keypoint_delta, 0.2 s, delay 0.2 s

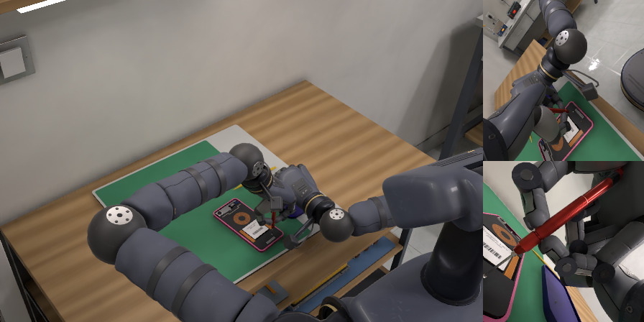R 108 960 1012, -26 64 73, -52 -72 45, 0, tips 35 65 102, 21 42 64, 5 40 64, -10 38 59, -22 38 55. L 89 948 870, -17 98 -2, -86 -16 -48, 0, tips 18 -37 106, 18 -57 108, 7 -45 62, -10 -43 56, -22 -42 51. Base. Camera 1796, 2 66 75, 100 -2 0

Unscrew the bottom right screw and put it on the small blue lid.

R500500500t500500500i500500501m500500500r500500500l500500500 L498502503502500491499500496t501491495i501507497m500500500r500500500l500500500
